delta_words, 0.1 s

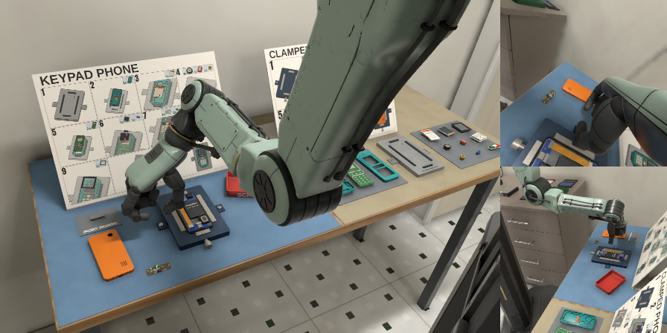R -154 634 651, 5 100 -7, -89 1 -46, 15, tips 22 33 129, 23 80 130, 8 53 90, -13 49 79. Camera 682, 4 60 80, 100 -7 0

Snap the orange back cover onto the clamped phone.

R left 38 near 34 tipnear 4 tipright 2 open 14t499489502i498511502m500500500r500500500
